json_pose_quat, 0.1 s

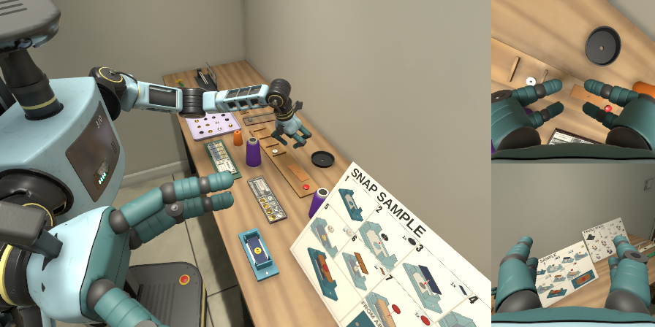R 408 -393 491, 100 -3 -7, -4 -97 -22, 112, tips 19 -66 131, 19 66 131, -19 66 131, -19 -66 131. L 624 269 86, 29 9 -95, 70 -70 15, 25, tips 19 21 109, 19 -21 109, -19 -21 110, -19 21 109. Base. Camera 433 -515 703, 2 75 -66, 100 -6 -4
{"right": {"position": [0.408, -0.393, 0.491], "rotation": [0.067, -0.726, 0.093, -0.678], "gripper": 0.112, "thumb": [0.019, -0.066, 0.131], "index": [0.019, 0.066, 0.131], "middle": [-0.019, 0.066, 0.131], "ring": [-0.019, -0.066, 0.131]}, "left": {"position": [0.624, 0.269, 0.086], "rotation": [0.017, 0.908, 0.389, 0.154], "gripper": 0.025, "thumb": [0.019, 0.021, 0.109], "index": [0.019, -0.021, 0.109], "middle": [-0.019, -0.021, 0.110], "ring": [-0.019, 0.021, 0.109]}, "base": [0.000, 0.000, 0.000]}

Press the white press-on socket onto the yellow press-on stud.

{"left": {"position": [0.614, 0.299, 0.078], "rotation": [-0.021, 0.865, 0.479, 0.145]}}
